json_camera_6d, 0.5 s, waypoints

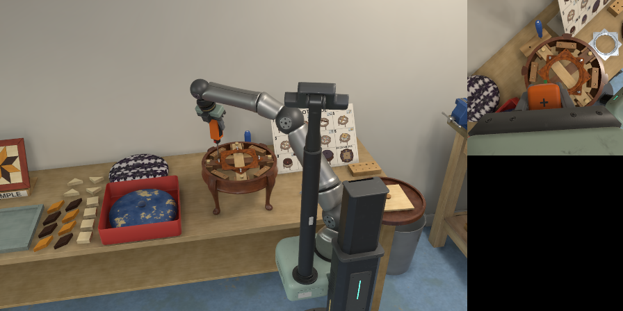R -68 -125 1806, 25 56 79, 86 24 -45, 42. Base. Camera 1224, -5 -84 -53
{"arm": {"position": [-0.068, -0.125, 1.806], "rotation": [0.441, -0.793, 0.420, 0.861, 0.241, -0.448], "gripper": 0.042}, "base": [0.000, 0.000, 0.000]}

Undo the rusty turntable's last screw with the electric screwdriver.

{"arm": {"position": [-0.070, -0.120, 1.810], "rotation": [0.438, -0.794, 0.421, 0.860, 0.234, -0.453], "gripper": 0.032}, "base": [0.000, -0.001, 0.000]}
